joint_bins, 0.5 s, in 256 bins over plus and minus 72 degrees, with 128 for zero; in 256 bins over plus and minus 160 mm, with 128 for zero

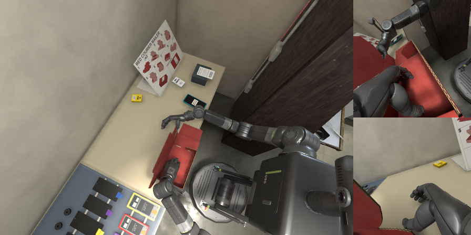R joints 20 17 -6 81 64 -49 20, 569 -144 905, 14 85 -50, 99 -16 0, 59, tips 15 10 124, 21 84 126, 4 84 126, -12 85 122, -27 86 109. L joints 32 17 -30 91 61 -87 -49, 431 59 876, -3 -1 -100, -8 100 -1, 80, tips 17 1 124, 21 -90 126, 4 -98 124, -13 -93 122, -28 -94 107. Torso joints 363. Base. Camera 411 136 1873, 14 -36 -92, -91 -40 2

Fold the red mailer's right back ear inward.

112 128 129 150 122 127 135 159 127 127 128 128 128 128 128 128 128 128 128 128 128 128 128 128 128 128 128 128 128 128 204 128 128 128 128 128 128 128 127 128 128 128 128 128 128 128 129 128 128 128
